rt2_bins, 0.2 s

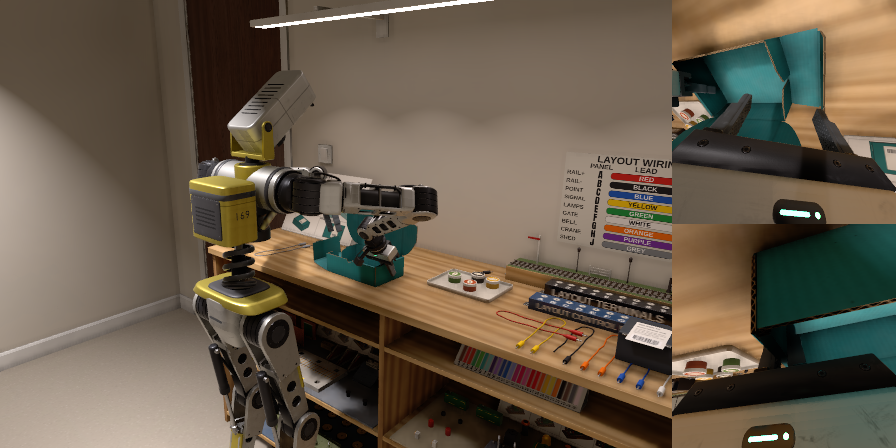R 471 -169 34, 54 -2 -84, 4 100 0, 9. L 473 93 138, 7 -32 -95, 45 86 -25, 86. Base. Camera -851 -1157 647, 70 66 -26, 68 -73 -1

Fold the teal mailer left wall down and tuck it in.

0 128 128 128 128 128 128 240 129 132 128 121 130 155 48 128 128 128
